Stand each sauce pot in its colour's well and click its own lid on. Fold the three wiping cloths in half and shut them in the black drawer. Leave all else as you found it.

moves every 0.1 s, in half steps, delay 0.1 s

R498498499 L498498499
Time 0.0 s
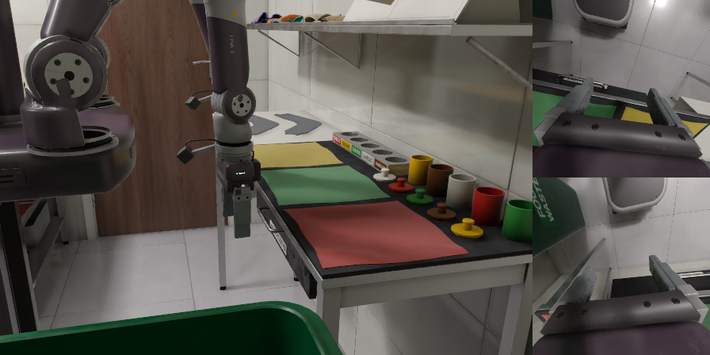C518 R485590454499600500470500596094e475463448 L477577532500600500470500595094e448457524

R502492496501502498500 L500496500501500498500
R509484491504502493500 L501490503501500494500
R518470482506504488500e476478467 L502482505505498487500e491494500
R527456474507506481500e469466457 L504472509506498480500e470476498
R535444467510508476500e470456453 L505466512506498476500e457476496
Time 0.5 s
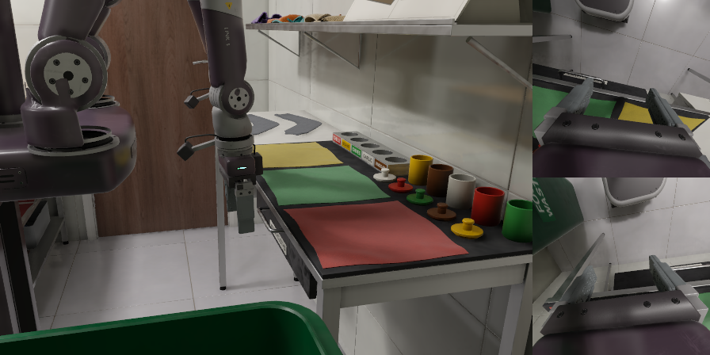C518 R489585452506600503473499596094e472461444 L478575533507600502469500595094e446455524

R540438462509510473500e466454453 L508462515507498474500
R546442459508512472500e466462453 L513468523509496473500
R549452453505514473494e472476458 L517478532509494473500
R552464453505516473500e488486467 L522486536508492475500e478502507
R553476451504518475496e499496472 L522490541508492475500e482506509
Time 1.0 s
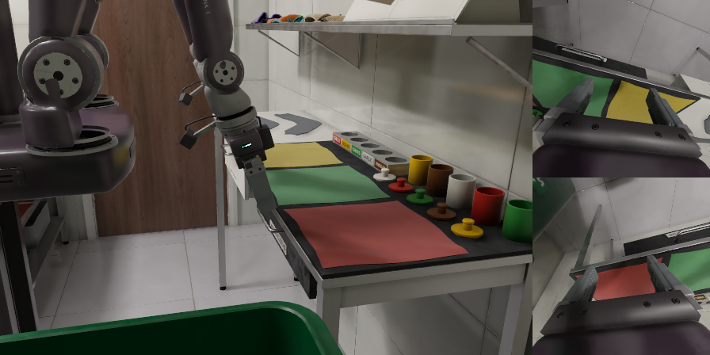C518 R500571441530595508483497598088e464450432 L482567539530595510466501594094e436450524

R554480449502518474500 L521488542511492474500
R557480446500518473496 L521488542511492474500
R556480445500518473500 L518488543511490474500
R557480446499516472496 L519488541511492474500
R558478445497516471500 L521488542513492475500
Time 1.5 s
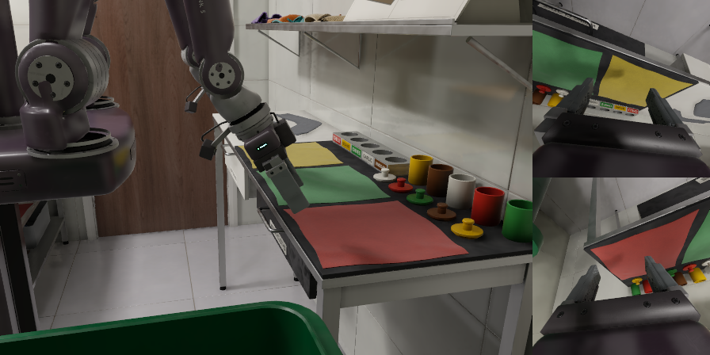C518 R515566428553585504498497600076e464450425 L488565550550584521459501591094e434452527

R559478443498516470495 L521488542513492475500
R557478442498514470500 L521486542513492475500
R557478442495514470497 L519486541513492475500
R556478444494512472500 L518488539514494478500
R551480450495510475500 L517488536513494480500
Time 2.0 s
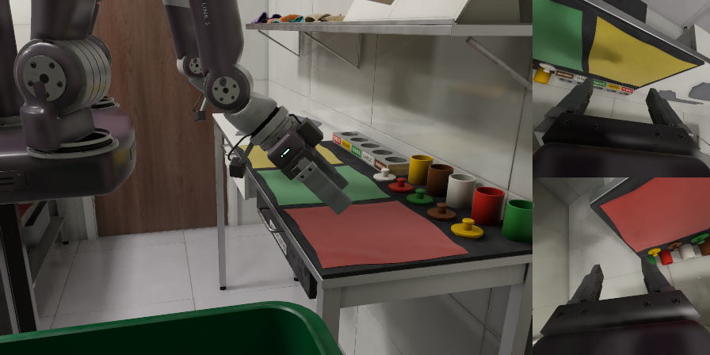C518 R531560413573568494510498600068e468454419 L494561562565568534453501588094e436456531

R539484460495510479500 L513490527511496483500
R526488471496508487500 L509494518506496488500
R513492484497504492500 L502496510504498493500
R504496493
hold
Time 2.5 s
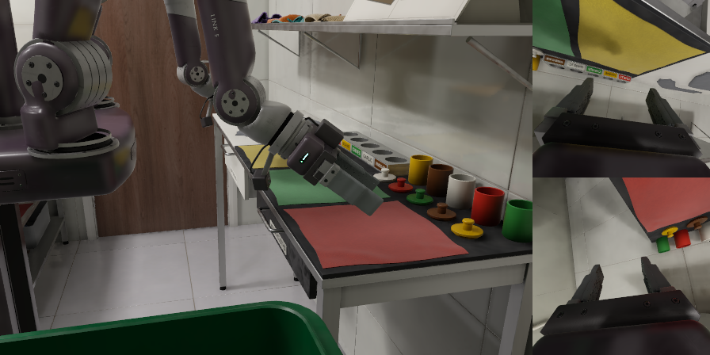C518 R539557405581558488515500599068e472458415 L496560567571558540451500587094e438460534

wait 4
R497498501 L497498501
hold
hold
hold
R498496499
L498496499
Le493500496
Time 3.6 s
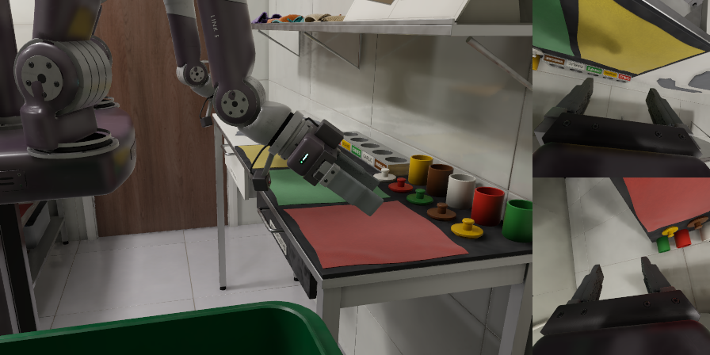C518 R540557405581558488515500599068e472458415 L496560567571557540451500587094e438460534

R497498501
Re485506503 Le488506494
Le486504493
Re478508502 Le480508490
Re476508503 Le480506490
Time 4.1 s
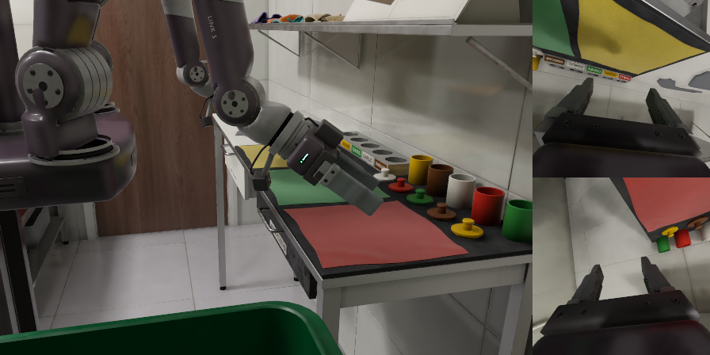C518 R539558405581558488515500599068e470459416 L496560567571558540451500587094e436461533

R498496499e473510504 Le480510487
Re473510504 Le478510486
Re471512503 Le474512484
Re470514505 Le474514484
Re470516505 Le475514487
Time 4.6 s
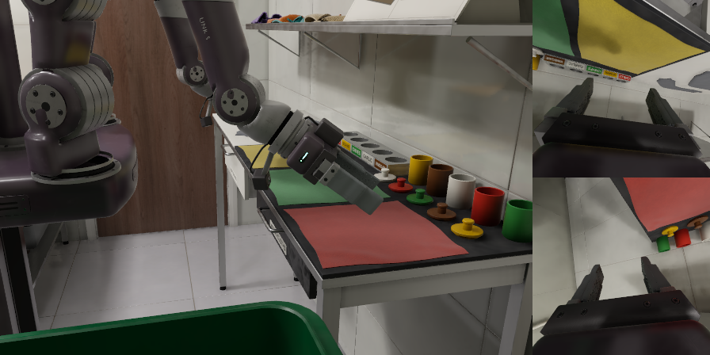C518 R539557405581558488515500599068e463461417 L496560567571557540451500587094e430464529

R498496499498500499500e473514504 Le476514485
Re473516504 Le478514486
Re473516504 L499498502e480514487
Re476516503 Le480514487
R498498499e478514502 Le481514488
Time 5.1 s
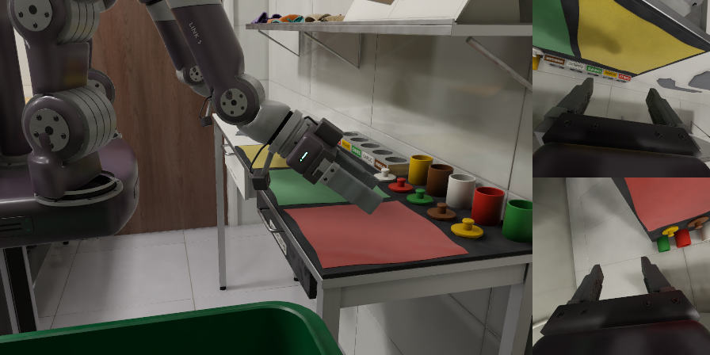C518 R539557405581557487515500599068e455465418 L496560567571557540451500587094e423468526

Re480514503 Le483514489
Re480514503 Le485514490
R498498499e480514503 Le485514490
Re483514502 Le485514490
Re483512502 Le487512491
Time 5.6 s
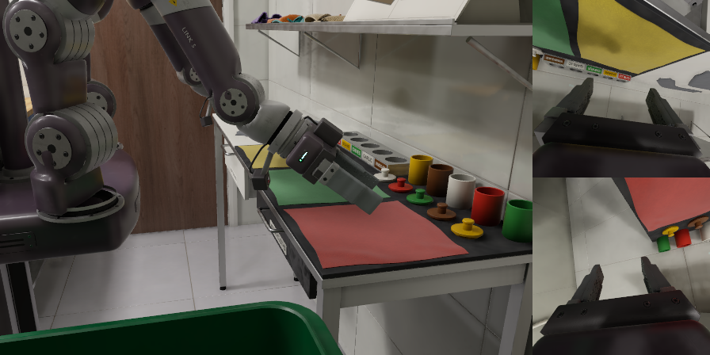C518 R539557405581557487515500599068e450469419 L496560567571557540451500587094e419471523

Re485512503 Le489512492
Re486512502 Le489512492
Re487512502 Le489512492
Re487512502 Le489512492
Re487512502 Le490512493
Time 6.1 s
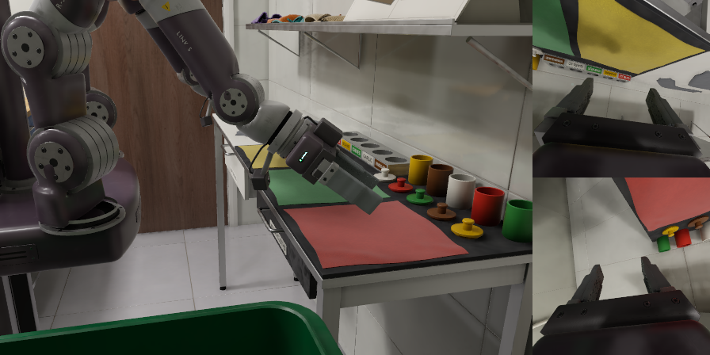C518 R539557405581557488515500599068e446473419 L496559567571557540451500587094e415475521

Re487512502 Le490512493
Re487512502 Le490512493
R497498501e487512502 Le490512493
Re487510502 Le492512494
Re490510502 Le492510494
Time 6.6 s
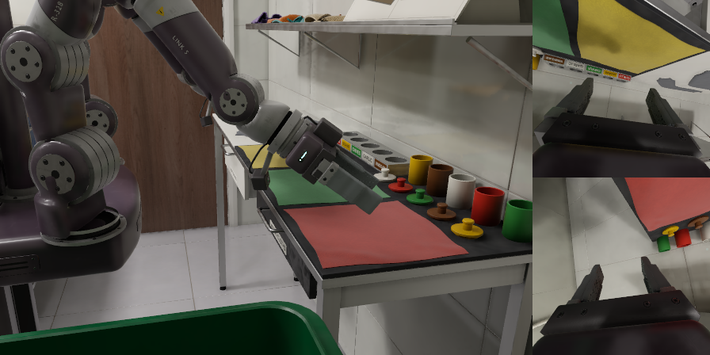C518 R539557405581557488515500599068e442476420 L496559567571557540451500587094e412478519

Re492510503 Le492510494
Re492510503 Le494510495
Re492510503 Le494508495
Re493510501 Le494508495
Re493510501 Le494510495
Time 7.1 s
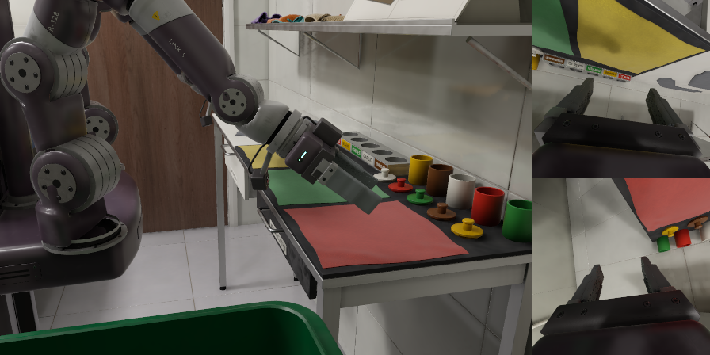C518 R539557405581557488515500599068e440479420 L496559567571557540451500587094e410480518

Re493510501 Le494510495
Re493510501 Le494510495
R498500499e493510501 Le494510495
Re493510501 Le494510495
Re493510501 Le496508495
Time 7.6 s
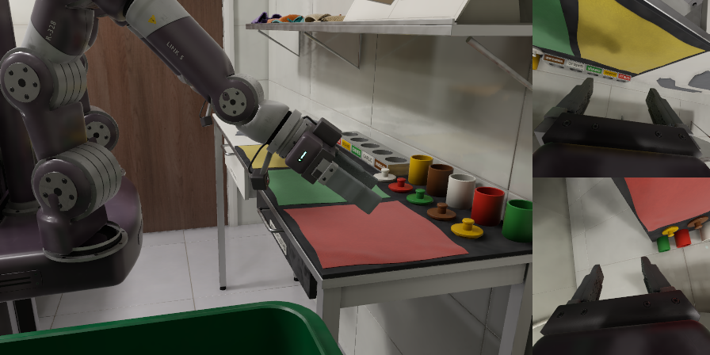C518 R539557405581557488515500599068e438482421 L496559567571557540451500587094e408483517

Re493508501 Le496508495
Re493508501 Le496508495
Re493508501 Le496508495
Re495508502 Le496508495
Re495508502 Le496508495
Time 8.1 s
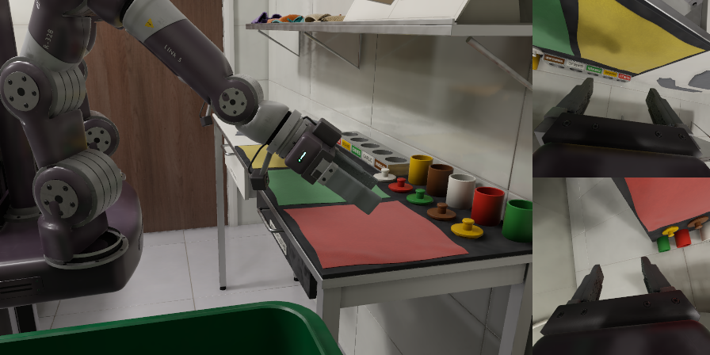C518 R539557405581557488515500599068e436484421 L496559567571557540451500587094e407485516

Re493508501 Le496508495
Re493508501 Le496508495
R498498499e495508502 Le496508495
Re495508502 Le496508495
Re495508502 Le496508495
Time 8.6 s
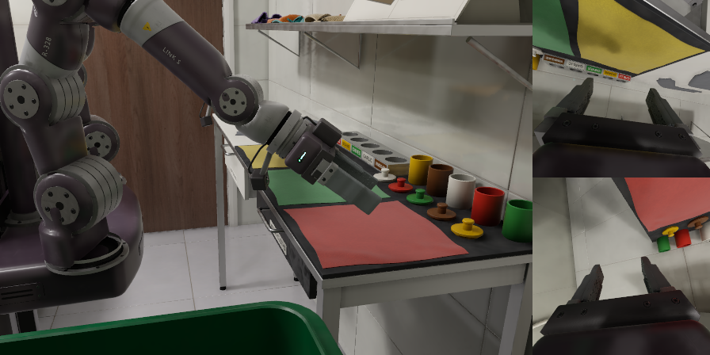C518 R539557405581557488515500599068e435486421 L496559567571557540451500587094e405488515

Re495508502 Le497508496
Re495508502 Le497508496
Re496506500 Le497508496
Re497506501 Le497508496
Re497506501 Le497506496
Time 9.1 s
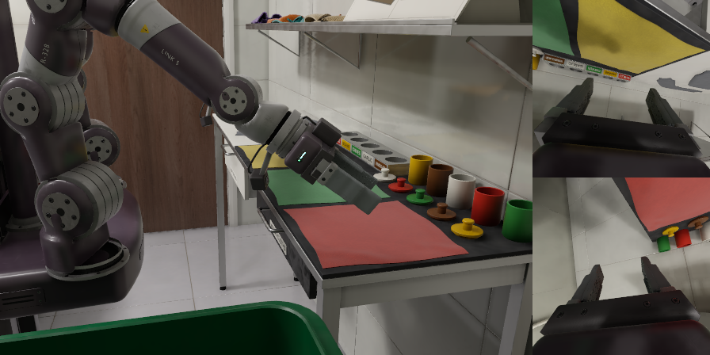C518 R539557405581557488515500599068e433488421 L496559567571557540451500587094e404490515

Re497506501 Le497506496
Re496506500 L498502499e497506496
Re496504498 Le498506499
Re498502499 Le498504499
Re500502500 L499498502e499504497
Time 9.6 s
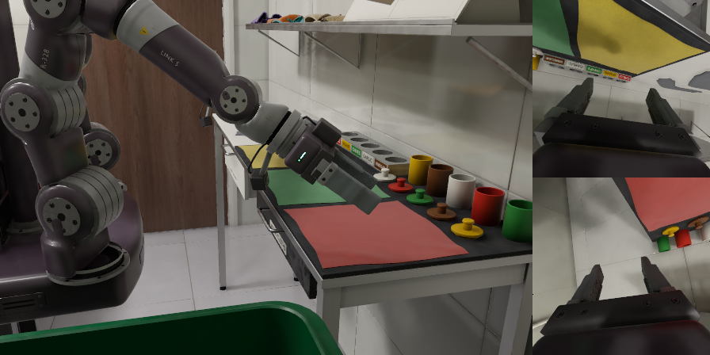C518 R539557405581557488515500599068e432490421 L496560567571557540451500587094e403491514

Re493514501 Le493514496
Re493512501 Le493514496
Re495512502 Le495512497
Re493512501 Le495512497
Re493512501 Le495512497
Re493512501 Le495512497
Re493512501 Le495512497
Re493512501 Le495512497
Re493512501 Le495512497
Re493512501 Le495512497
Re493512501 Le495512497
Re493512501 Le495512497
Re493512501 Le493512496
Re493512501 Le495512497
Re493512501 Le495512497
Re493512501 Le495512497
Re493512501 Le495512497
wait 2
R500500500 L500500500
R500510500e500512500 L500510500e500512500
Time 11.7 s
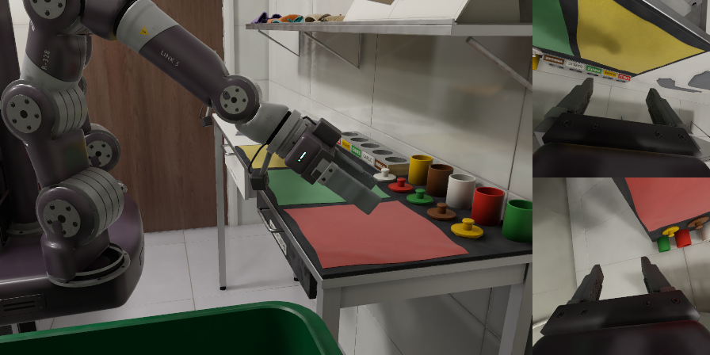C518 R539557405581557488515500599068e432490421 L496560567571557540451500587094e403492514

R498526499e500528500 L498526499e498528499
R498538499e498540499 L498538499e498540499
R500536500e497540501 L500536500e498540499
R499526502e498530499 L500526500e500530500
hold
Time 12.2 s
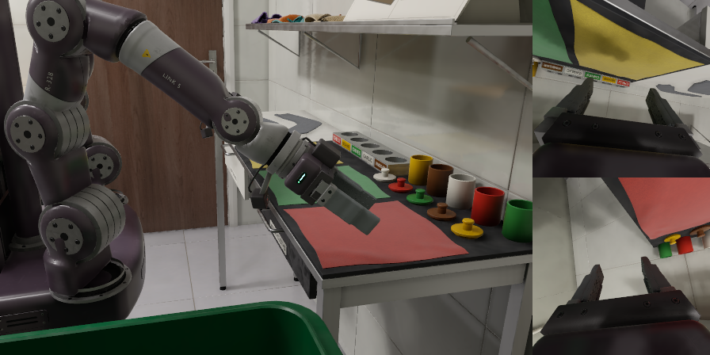C518 R539565405581557488515500599068e433497421 L496568567571557540451500587094e403499514

R498500499 L497502501
hold
hold
hold
B501501500
B505507500
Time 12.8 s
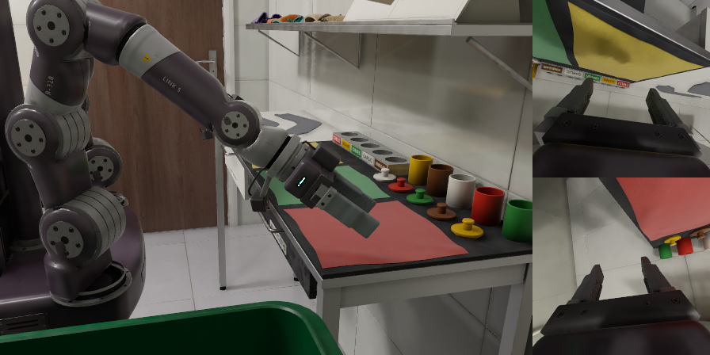C518 R539566405581557488515500599068e432499421 L496568567571557540451500587094e403500514

B511517500
B518528500
B525537500
B530545500
B534550500
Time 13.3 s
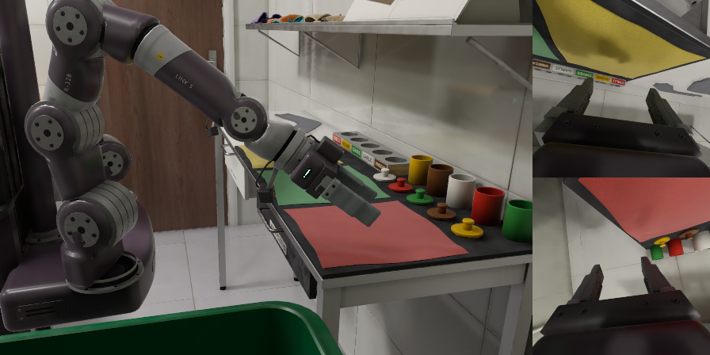C518 R543566417581557488515500599068e436499434 L500568579571557540451500587094e407500527

B536553500
B536553500
B534551500
B531546500
B527540500
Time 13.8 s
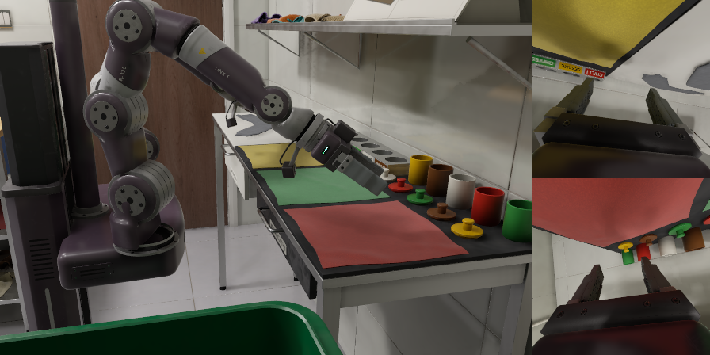C518 R553566450581557488515500599068e446499466 L510569612571558540451500587094e417500559

B521532500
B515523500
B508512500
hold
hold
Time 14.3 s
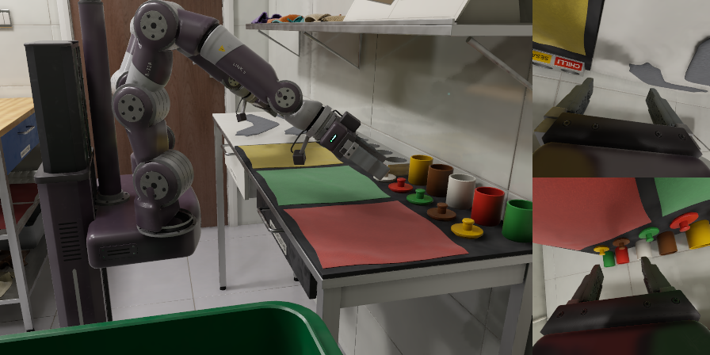C518 R558566468581557488515500599068e451499484 L515569630571558540451501587094e422500576

hold
hold
hold
hold
hold
